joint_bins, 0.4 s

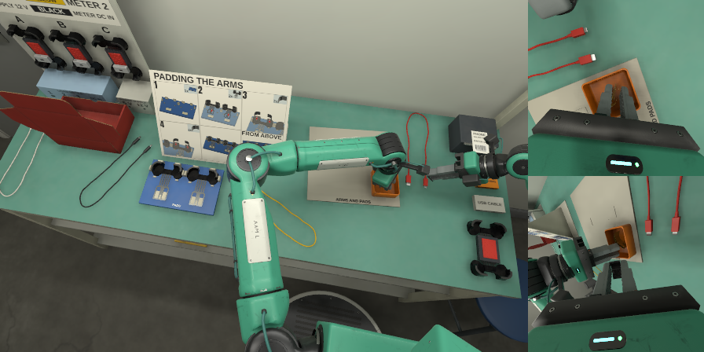R joints 82 49 -74 100 116 -65 46, 600 -126 142, 0 71 -70, 0 -70 -71, 17. L joints 95 22 -97 94 -78 65 -46, 587 -32 59, -1 -35 -94, -90 41 -14, 14. Torso joints 552. Base. Camera 145 271 996, 38 9 -92, 20 -98 -1

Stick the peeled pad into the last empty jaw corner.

128 128 128 128 128 128 128 37 129 128 131 128 129 131 128 32 128 128 128 128
